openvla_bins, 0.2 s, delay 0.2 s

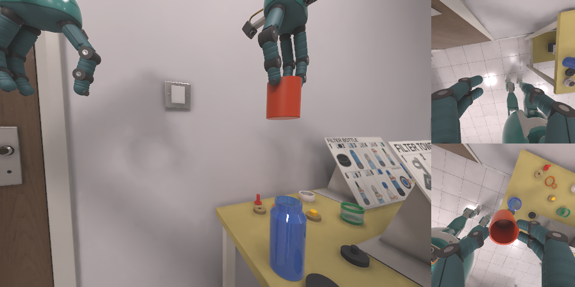R 112 -106 238, 0 100 6, 73 -4 68, 44, tips 0 -31 145, 12 30 146, -12 30 146. L -256 -92 222, 0 100 6, 99 0 13, 69, tips 0 44 146, 12 -42 147, -12 -42 147. Base. Camera 282, 0 -100 -7

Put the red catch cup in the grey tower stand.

128 128 128 128 128 128 59 128 128 128 128 128 128 128 128 128 128 128 128 128 128 128 141 128 128 128 128 128 128 128 128 128 130 121 127
